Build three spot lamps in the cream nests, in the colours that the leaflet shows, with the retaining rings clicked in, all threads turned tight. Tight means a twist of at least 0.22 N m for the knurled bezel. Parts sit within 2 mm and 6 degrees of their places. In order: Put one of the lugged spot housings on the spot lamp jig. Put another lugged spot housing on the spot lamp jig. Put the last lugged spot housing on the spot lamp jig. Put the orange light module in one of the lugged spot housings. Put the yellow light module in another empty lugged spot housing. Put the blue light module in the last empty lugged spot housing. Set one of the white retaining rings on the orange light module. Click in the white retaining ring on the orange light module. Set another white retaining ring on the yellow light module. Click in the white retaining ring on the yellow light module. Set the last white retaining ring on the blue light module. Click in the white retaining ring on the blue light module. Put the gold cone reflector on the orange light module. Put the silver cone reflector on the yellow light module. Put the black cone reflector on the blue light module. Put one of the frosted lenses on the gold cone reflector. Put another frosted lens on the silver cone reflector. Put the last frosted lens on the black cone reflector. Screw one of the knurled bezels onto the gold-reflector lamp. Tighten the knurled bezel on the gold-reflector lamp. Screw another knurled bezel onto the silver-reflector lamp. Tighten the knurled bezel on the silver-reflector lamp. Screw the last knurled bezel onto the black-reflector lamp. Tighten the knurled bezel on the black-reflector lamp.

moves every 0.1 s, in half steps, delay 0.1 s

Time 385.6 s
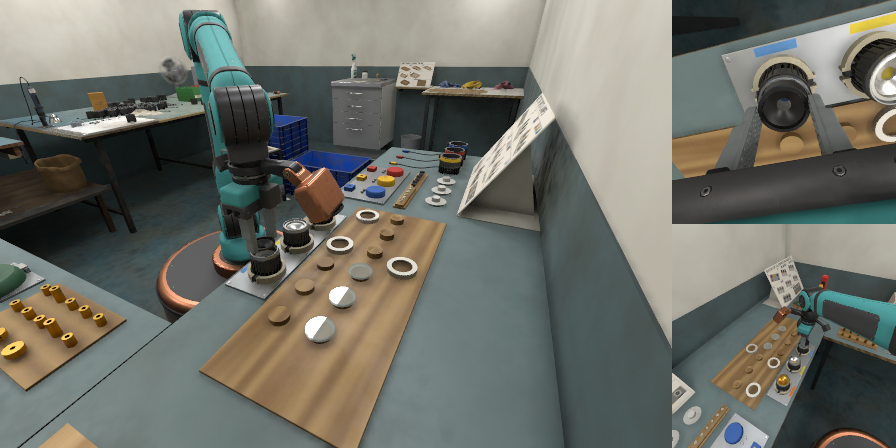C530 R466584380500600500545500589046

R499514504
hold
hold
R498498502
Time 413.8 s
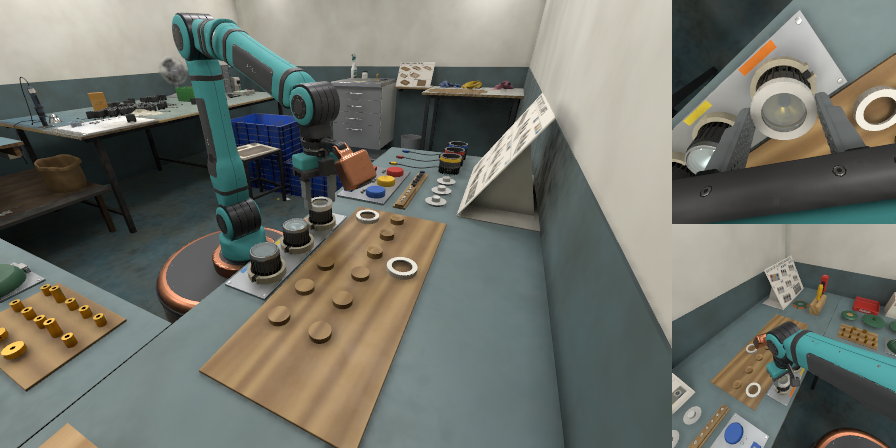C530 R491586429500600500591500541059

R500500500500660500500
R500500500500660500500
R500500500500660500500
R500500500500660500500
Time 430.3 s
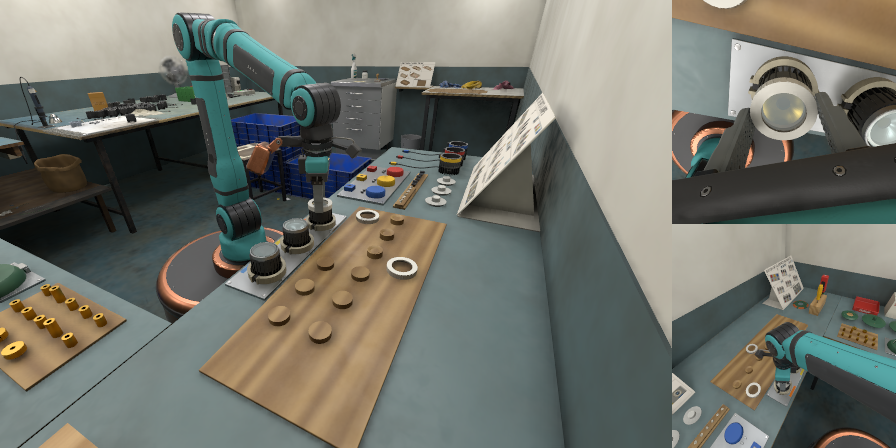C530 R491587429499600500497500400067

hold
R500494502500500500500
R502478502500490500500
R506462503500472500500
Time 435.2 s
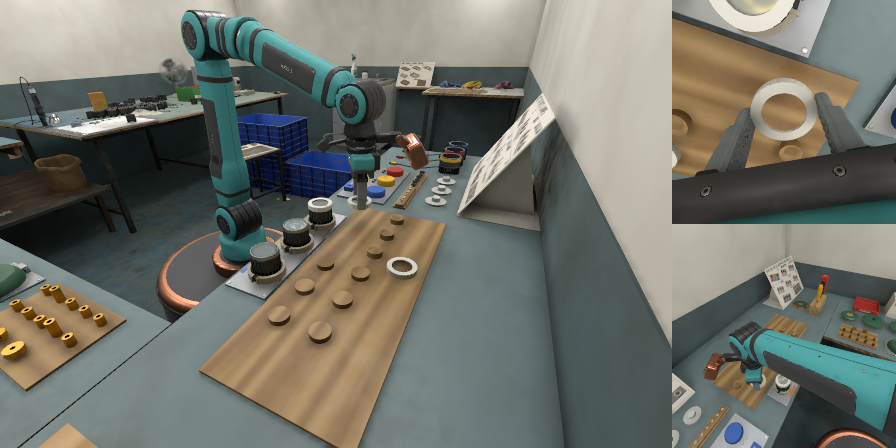C530 R513584428501600500475500597059

R410460441500366502500
R407468438500366502500
R405476438500366502500
R405484436500366502500
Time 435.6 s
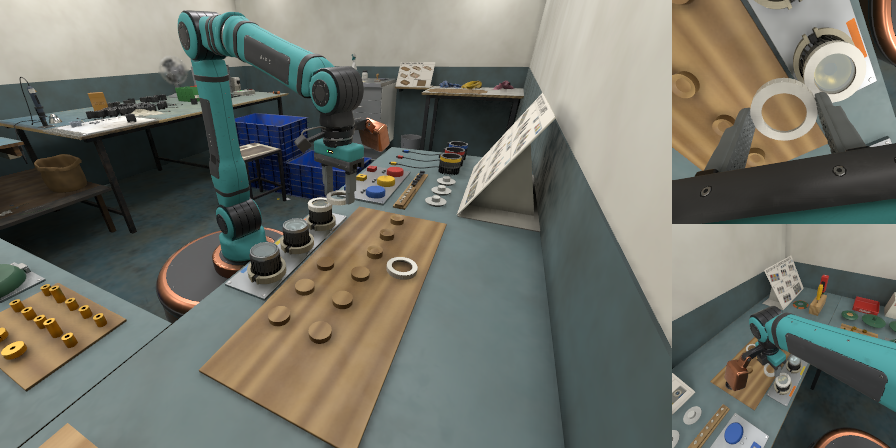C530 R499578419501600500418500558059

R403492436500366502500
R403500436498368502500
R414512444498390502500
R432522457498424502500
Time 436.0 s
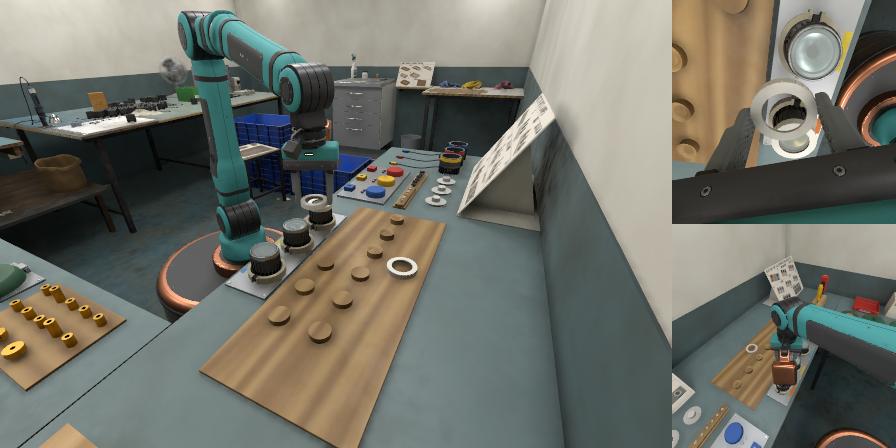C530 R485577409501600501400501491059

R456524473500458502500
R476518486
hold
R494502499
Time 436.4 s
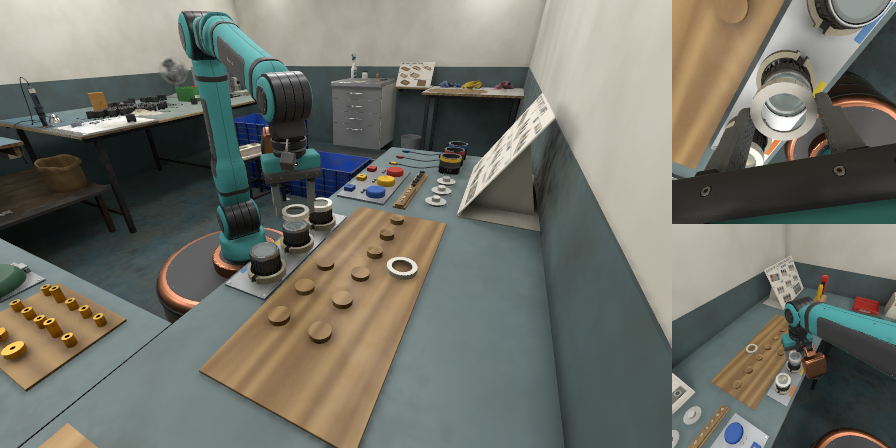C530 R478580404500600501406500467059

hold
hold
hold
R500500502
R500510502
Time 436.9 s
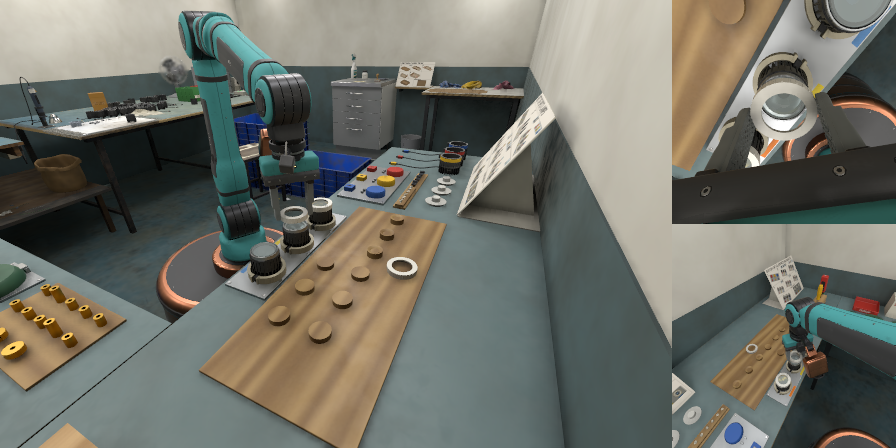C530 R478581404500600501406500466059

R500522502
R500530502
R500532502
R500522502
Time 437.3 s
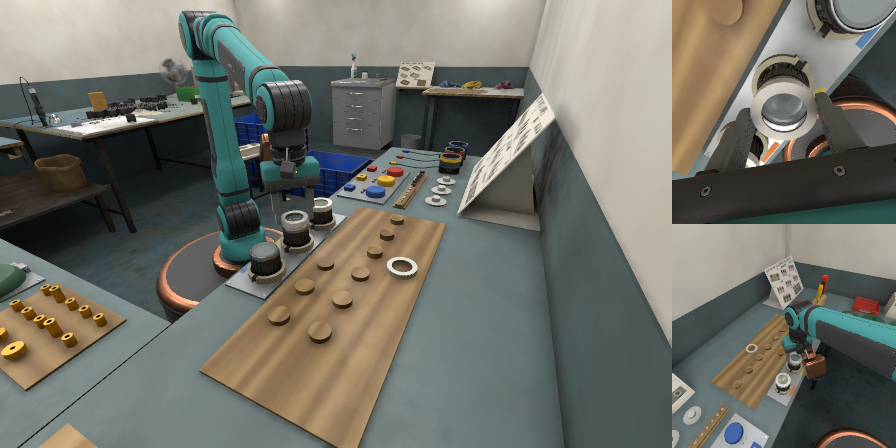C530 R478585404500600501406500466059

R498512502
hold
hold
R498500502500546500500
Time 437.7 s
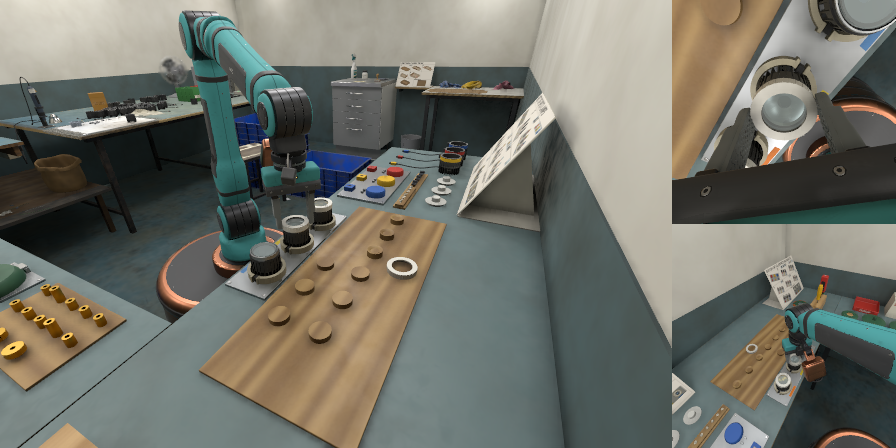C530 R478586404500600500406500466059

R498500502500592500500
R497500504500634500500
R497500504500650500500
R497500504500656500500
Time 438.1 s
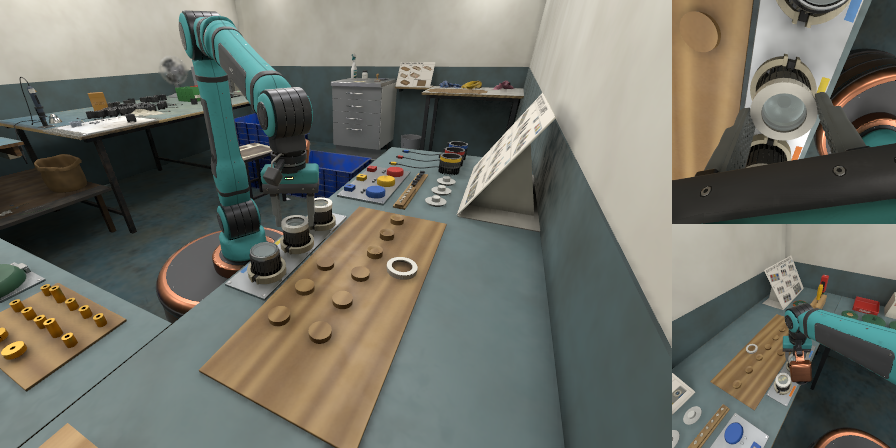C530 R478586404500600501402500520059

R497500504500658500500
R497500504500660500500
R497500504500660500500
R499500504500660500500
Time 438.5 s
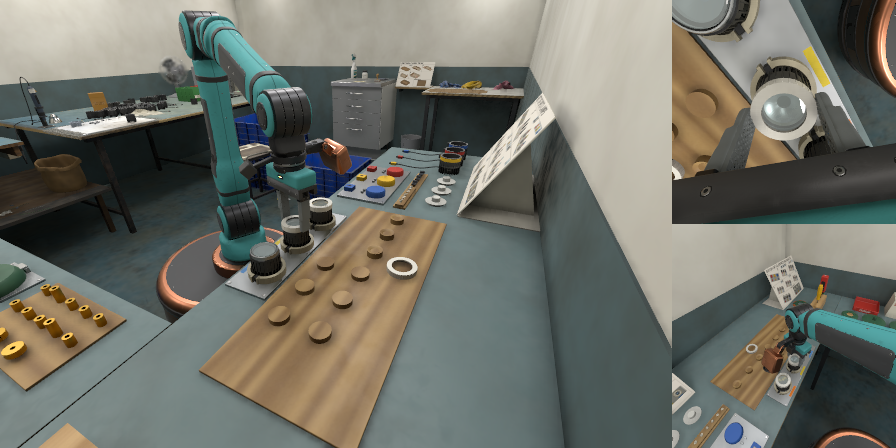C530 R478586404500600501448500586059

R499500504500660500500
R499500504500660500500
R499500504500660500500
R499500504500660500500
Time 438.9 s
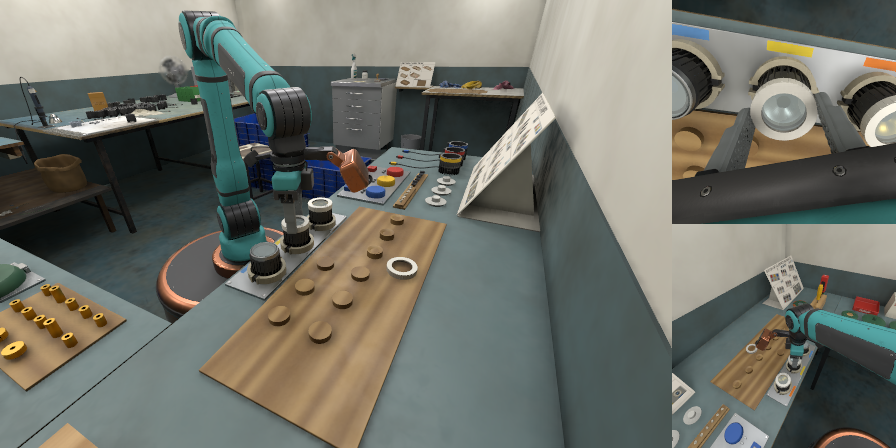C530 R478586404501600500529500596059

R499500504500660500500
R499500504500660500500
R500500502500660500500
R500502502502660500500
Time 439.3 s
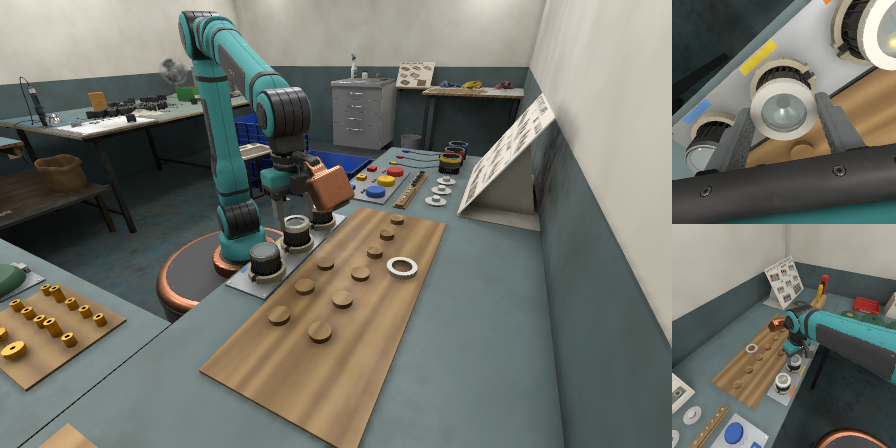C530 R478586404501600500590500543059

R500502502502660500500
R500502502500660500500
R500502502500660500500
R500502500500660500500
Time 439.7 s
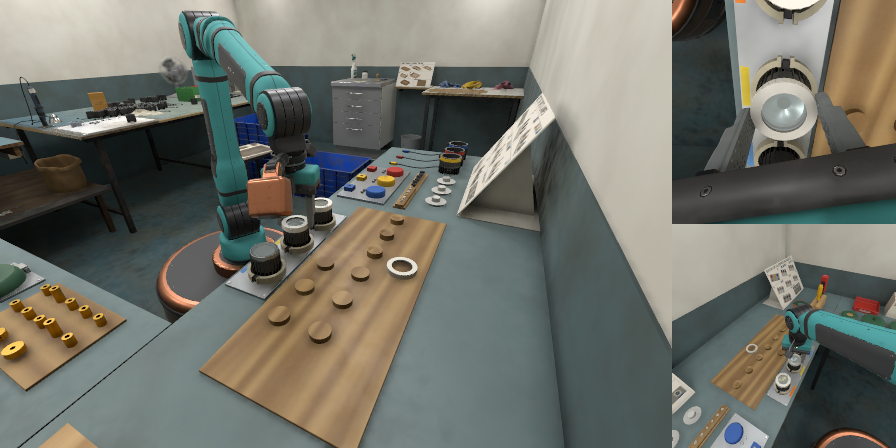C530 R478586404500600500592499462059

R500502500500660500500
R500502500500660500500
R498502500500660500500
R498502500500660500500
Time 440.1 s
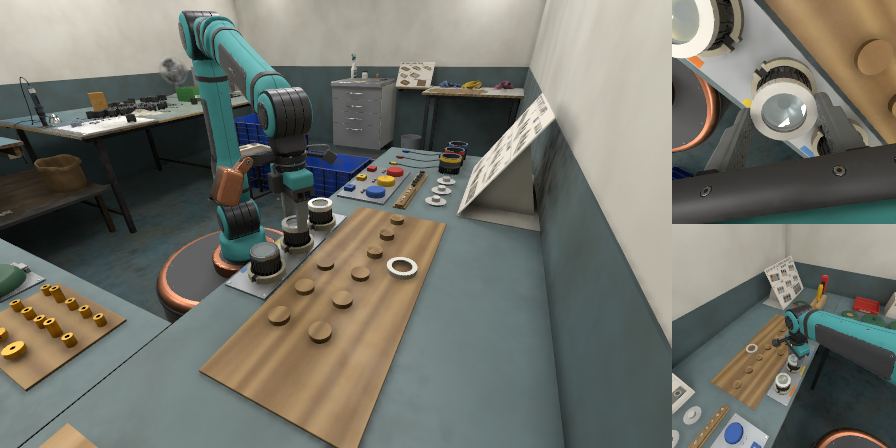C530 R479586404500600500534500406059

R498502500500660500500
R498502500500660500500
R498502500500654500500
R498502502500614500500
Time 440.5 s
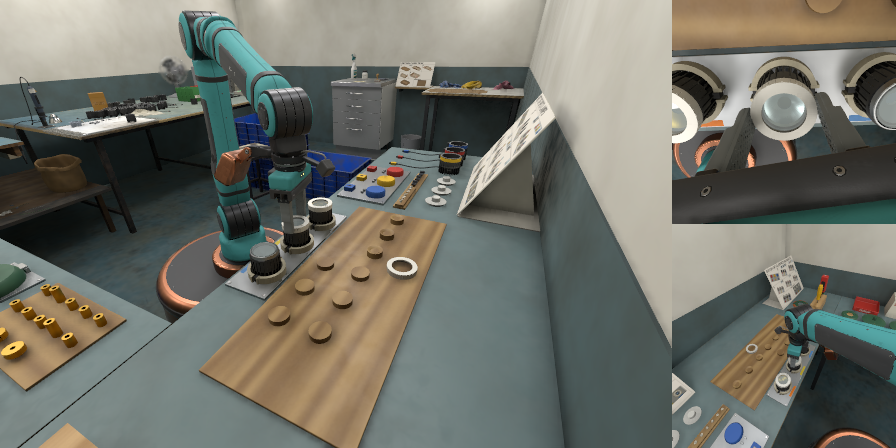C530 R479586404500600500453500412059

R498502502500570500510
hold
hold
R498496502
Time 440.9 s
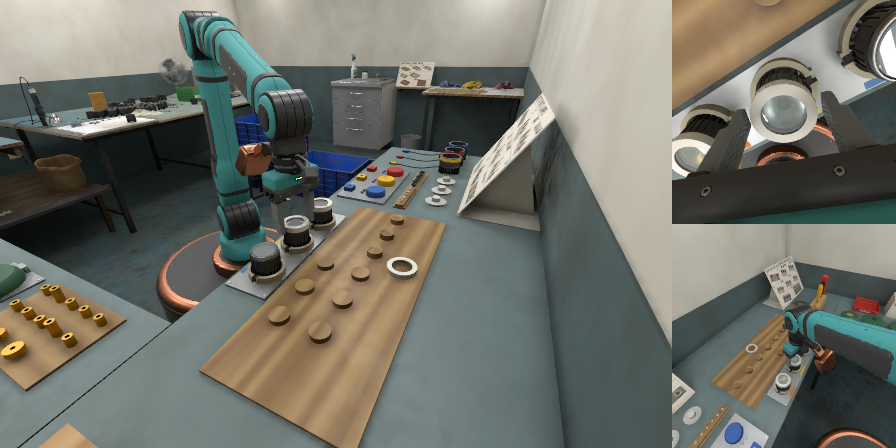C530 R478587404499600500429500430069

R498496502500492500500
R498496502500452500500
R498496502500408500500
R500496502500370500500
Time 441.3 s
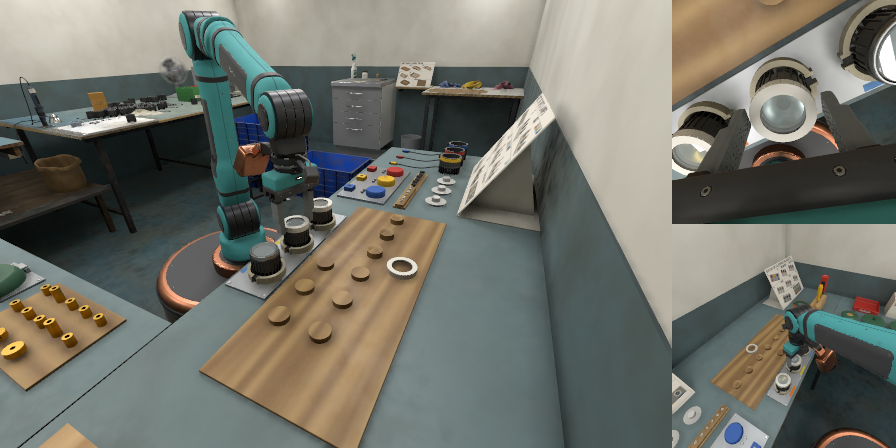C530 R478587404499600500442500419069

R500496502500352500500
R500498502500344500500
R500498502500342500500
R497498504498340498500
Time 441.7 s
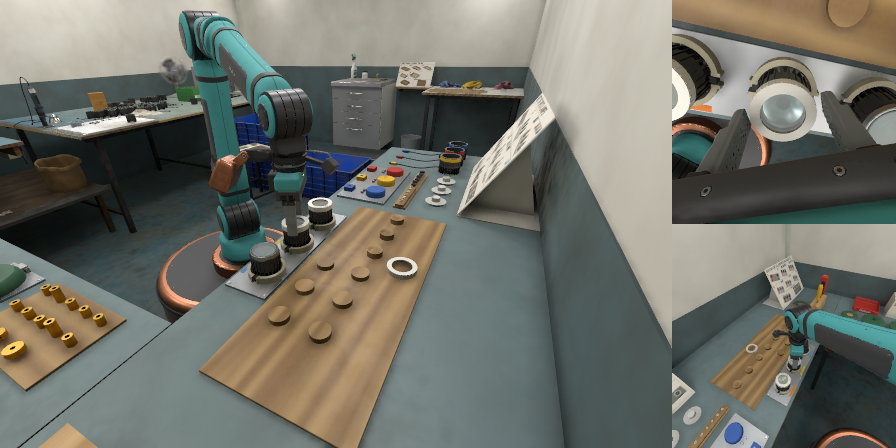C530 R478587404499600500517500401069

R497496504498340498500
R497496504498340498500
R500496502498342500500
R500498502500342500500
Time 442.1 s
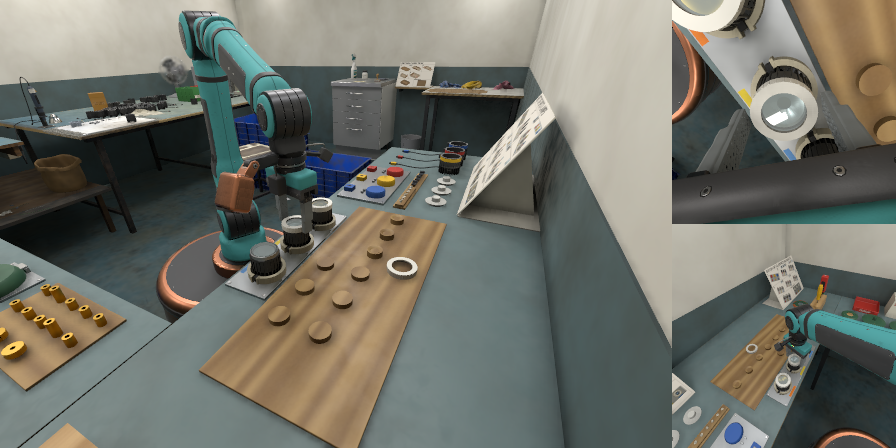C530 R478587404500600500585500447069

R500498502500342500500
R498498502500342500500
R498496502500342498500
R498496502500342498500
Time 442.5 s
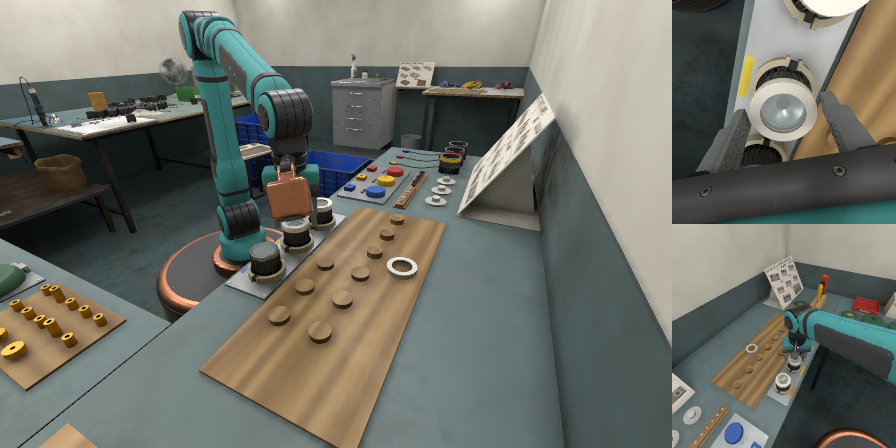C530 R479587404500600500596500527069

R497496504500340498500
R497498504500340498500
R497498504500340498500
R500498502500342498500
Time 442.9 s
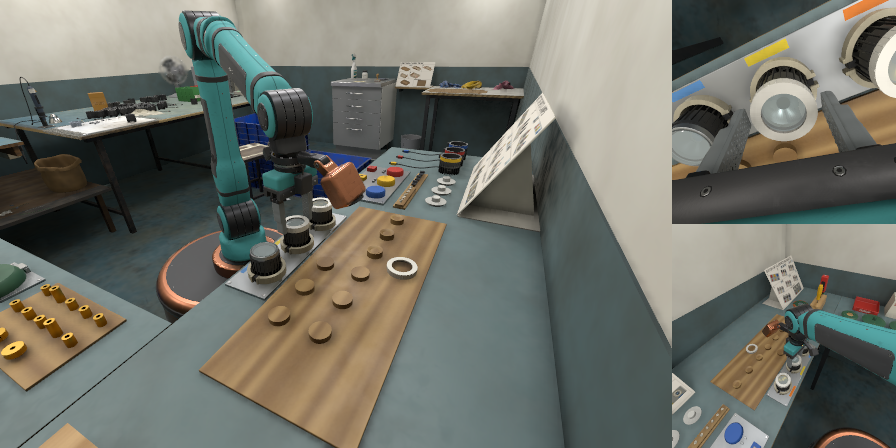C530 R478587404500600500544500590069

R500496502500342498500
R500496502500342500500
R498496502500342500500
R498498502500342500500
